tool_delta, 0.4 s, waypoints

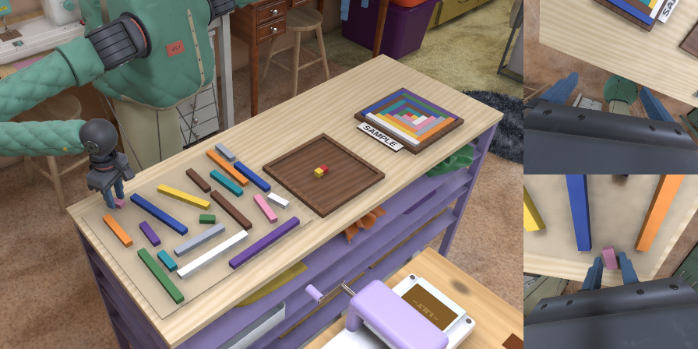R -387 953 951, 0 100 0, -40 0 -92, 30. L 293 691 1531, 0 100 0, -64 0 -77, 110. Camera 983, 0 67 74, 100 0 0

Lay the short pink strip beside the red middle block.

R500499500500500500485 L500500500
